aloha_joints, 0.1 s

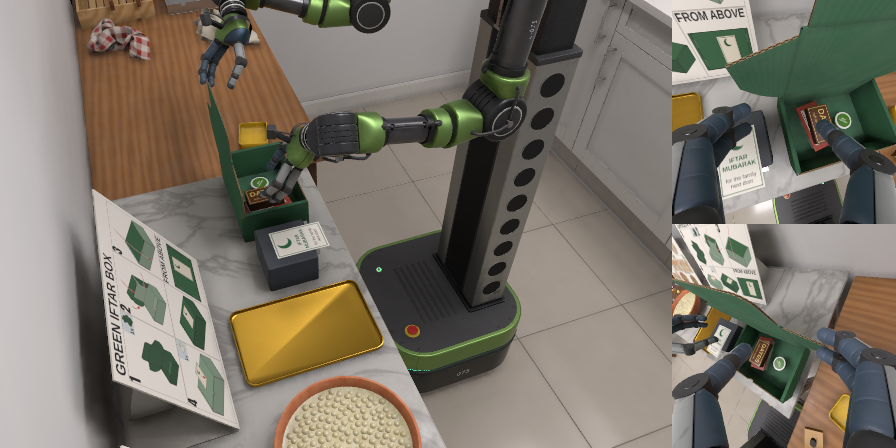R joints 14 11 97 74 -105 60, 590 -149 1089, 48 53 -69, 47 -83 -31, 71, tips 0 -45 145, 12 44 146, -12 44 146. L joints 4 -2 105 53 -87 59, 554 127 1006, 57 -22 -79, -31 -95 4, 71, tips 0 44 145, 12 -44 147, -12 -44 147. Torso joints 775. Base. Camera 753 1055 1837, -24 -65 -72, -94 35 0
[0.062, -0.034, 1.829, 0.918, -1.517, 1.036, 0.56, 0.000, 0.044, 0.145, 0.012, -0.044, 0.147, -0.012, -0.044, 0.147, 0.239, 0.190, 1.688, 1.287, -1.824, 1.047, 0.57, 0.000, -0.045, 0.145, 0.012, 0.044, 0.146, -0.012, 0.044, 0.146, 0.775, 0.000, 0.000, 0.000]

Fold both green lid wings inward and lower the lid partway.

[0.200, 0.049, 1.755, 1.021, -1.658, 0.814, 0.56, 0.000, 0.045, 0.145, 0.012, -0.044, 0.147, -0.012, -0.044, 0.147, 0.237, 0.159, 1.702, 1.186, -1.780, 0.856, 0.57, 0.000, -0.045, 0.145, 0.012, 0.044, 0.146, -0.012, 0.044, 0.146, 0.775, 0.000, 0.000, 0.000]
